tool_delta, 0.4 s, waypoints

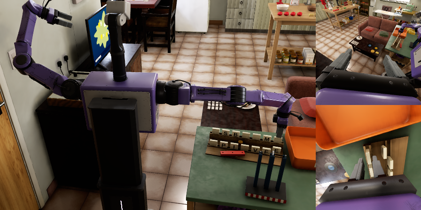R 637 1049 1393, 0 100 0, -29 0 -96, 27. L -518 496 1768, 86 43 26, 23 13 -96, 94. Base. Camera 1148, -2 52 86, 100 3 0

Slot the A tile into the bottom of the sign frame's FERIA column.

R500500530500500501500 L500500500 B500500500
